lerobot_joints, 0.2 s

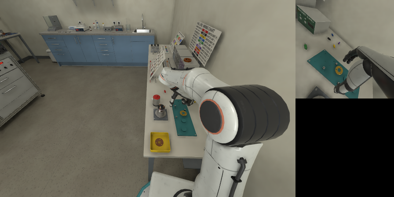R joints -21 15 101 -64 80 84, 615 68 121, 1 0 -100, 37 -93 0, 104, tips 21 1 178, 33 125 178, 9 128 178, -14 57 93, -31 55 85. Torso joints 459. Camera 22 176 682, 72 17 -68, 23 -97 0
{"j1.pos": -20.9, "j2.pos": 15.2, "j3.pos": 101.5, "j4.pos": -63.7, "j5.pos": 80.4, "j6.pos": 84.0, "grip.pos": 76, "thumb_x.pos": 21.4, "thumb_y.pos": 0.9, "thumb_z.pos": 177.9, "index_x.pos": 33.3, "index_y.pos": 124.5, "index_z.pos": 178.3, "middle_x.pos": 9.0, "middle_y.pos": 128.4, "middle_z.pos": 178.1, "ring_x.pos": -13.9, "ring_y.pos": 57.3, "ring_z.pos": 93.4, "little_x.pos": -30.6, "little_y.pos": 55.3, "little_z.pos": 84.5, "t1.pos": 459.5}

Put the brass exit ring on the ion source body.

{"j1.pos": -18.1, "j2.pos": 19.0, "j3.pos": 102.2, "j4.pos": -63.6, "j5.pos": 78.6, "j6.pos": 90.2, "grip.pos": 68, "thumb_x.pos": 21.4, "thumb_y.pos": 5.3, "thumb_z.pos": 177.0, "index_x.pos": 33.3, "index_y.pos": 113.7, "index_z.pos": 178.3, "middle_x.pos": 9.0, "middle_y.pos": 116.5, "middle_z.pos": 178.2, "ring_x.pos": -14.0, "ring_y.pos": 57.3, "ring_z.pos": 93.5, "little_x.pos": -30.4, "little_y.pos": 55.3, "little_z.pos": 84.3, "t1.pos": 459.5}
